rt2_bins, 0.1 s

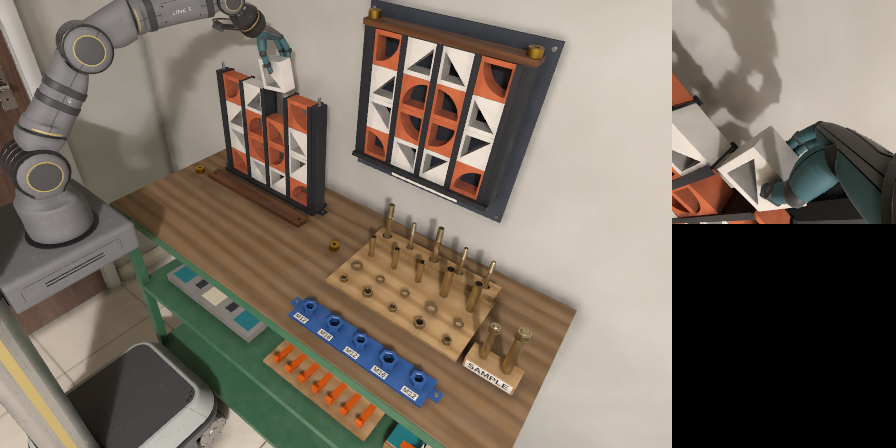R 640 -120 1193, 10 -18 -98, 99 0 10, 34, tips 13 15 105, 17 62 105, 4 62 105. Base. Camera -175 -941 1599, 63 46 -63, 62 -78 4

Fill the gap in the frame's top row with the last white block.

0 128 129 124 129 127 128 192 128 128 128 128 128 128 128 128 128 128 128 128
